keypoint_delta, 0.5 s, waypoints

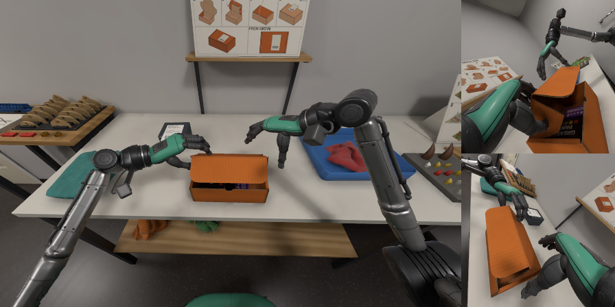R 95 295 319, -17 98 8, -71 -18 68, 96, tips 16 -13 123, 21 106 124, 4 106 126, -12 106 122, -28 104 103. L -91 334 328, 66 70 29, -64 72 -28, 49, tips 14 -15 125, 21 -79 126, 4 -78 125, -12 -73 122, -28 -74 110. Base. Head 0 35. Camera 472, 0 69 73, 100 0 0

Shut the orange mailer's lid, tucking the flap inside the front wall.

R424499528507463420597541468t500507502i500494502m500496500r500494500l500494503 L501500501502496501497503498t501498500i500503500m500501500r500500500l500500500 B500500500 E500500
